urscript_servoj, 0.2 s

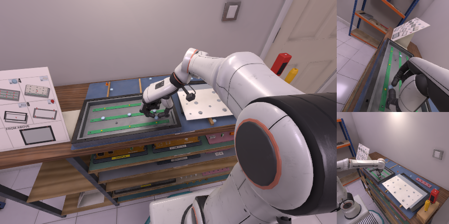R joints 6 -5 118 20 80 -122, 474 103 40, 2 4 -100, 23 97 4, 1, tips 25 51 155, 26 82 157, 9 64 89, -15 61 79, -32 60 72. Torso joints 320. Base. Head -11 46. Camera 20 140 538, 68 -14 -72, -20 -98 0
servoj([0.1029, -0.0896, 2.0514, 0.3419, 1.4038, -2.1374])
rq_move(254)
set_thumb([0.025, 0.051, 0.155])
set_index([0.026, 0.082, 0.157])
set_middle([0.009, 0.064, 0.089])
set_ring([-0.015, 0.061, 0.079])
set_little([-0.032, 0.060, 0.072])
set_torso([0.320])
set_base([0.000, 0.000, 0.0000])
set_head([-0.2000, 0.8007])

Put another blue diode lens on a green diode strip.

servoj([0.1004, -0.0959, 2.0796, 0.3604, 1.3828, -2.1456])
rq_move(255)
set_thumb([0.026, 0.058, 0.152])
set_index([0.027, 0.076, 0.154])
set_middle([0.009, 0.063, 0.089])
set_ring([-0.014, 0.061, 0.079])
set_little([-0.031, 0.059, 0.072])
